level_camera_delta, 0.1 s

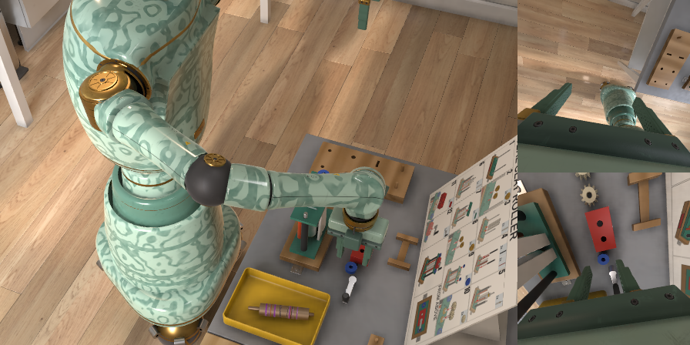R 177 1222 834, -1 100 -1, 92 0 -38, 44. L 247 1010 1390, 0 100 0, -37 0 -93, 110. Base. Camera 1280, -1 75 66, 100 2 0

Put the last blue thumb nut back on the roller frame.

R500531502500499500500 L500500500 B500500500
